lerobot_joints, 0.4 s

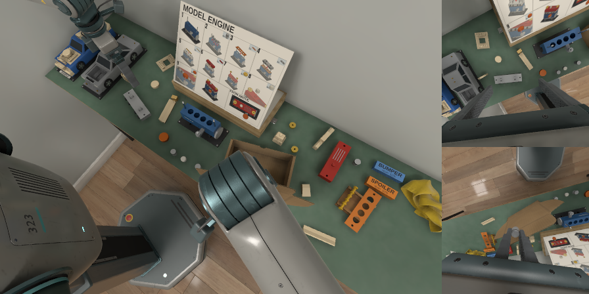R joints 98 54 -77 136 -85 100 -91, 471 -250 1181, 21 -3 -98, 13 99 0, 21. L joints 97 71 -93 134 -86 91 -117, 422 347 1092, 0 0 -100, 0 -100 0, 128. Torso joints 806. Base. Camera 387 -279 1698, 17 31 -94, 77 -63 -7
{"right_j1.pos": 98.1, "right_j2.pos": 54.0, "right_j3.pos": -77.3, "right_j4.pos": 135.5, "right_j5.pos": -85.5, "right_j6.pos": 99.8, "right_j7.pos": -91.0, "right_grip.pos": 16, "left_j1.pos": 97.4, "left_j2.pos": 71.0, "left_j3.pos": -92.9, "left_j4.pos": 134.5, "left_j5.pos": -85.6, "left_j6.pos": 91.1, "left_j7.pos": -116.5, "left_grip.pos": 100, "t1.pos": 806.3, "forward.pos": 0.0, "left.pos": 0.0, "turn_left.pos": 0.0}

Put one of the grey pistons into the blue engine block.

{"right_j1.pos": 104.2, "right_j2.pos": 32.0, "right_j3.pos": -84.6, "right_j4.pos": 126.0, "right_j5.pos": -83.3, "right_j6.pos": 98.9, "right_j7.pos": -61.5, "right_grip.pos": 0, "left_j1.pos": 97.5, "left_j2.pos": 71.1, "left_j3.pos": -92.8, "left_j4.pos": 134.6, "left_j5.pos": -85.5, "left_j6.pos": 91.2, "left_j7.pos": -116.4, "left_grip.pos": 100, "t1.pos": 806.3, "forward.pos": 0.0, "left.pos": 0.0, "turn_left.pos": 0.0}
